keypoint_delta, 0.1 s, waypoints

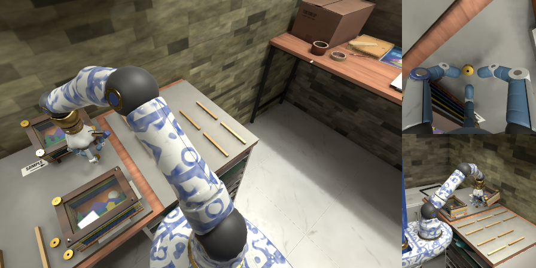R -402 618 413, 0 100 -1, -46 -1 -89, 35, tips 0 -26 132, 22 13 132, -22 13 133. Base. Camera 663, 0 77 64, 100 0 0

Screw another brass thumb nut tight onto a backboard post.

R500501502499501497502501506t500501500i500500500m500500500 B500500500
